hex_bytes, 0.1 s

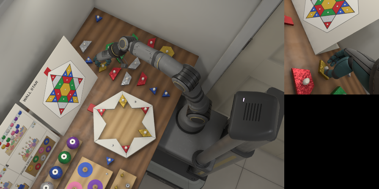R -33 1420 692, 0 100 0, -100 0 1, 19, tips 13 23 104, 20 56 105, 5 55 105. Base. Camera 1461, 10 93 36, 99 -11 0

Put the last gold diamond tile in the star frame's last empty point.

7F480681F800800800DB58018168008007E78008007E7801800800800
